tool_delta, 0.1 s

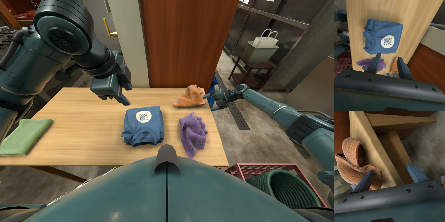R 252 510 505, -65 71 27, 65 70 -30, 91. L -130 237 278, 9 94 34, -3 -34 94, 45. Base. Head 0 49. Camera 1299, 0 75 66, 100 0 0

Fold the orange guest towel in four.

R500503503500501499500 L500500500 B500500500 E500500
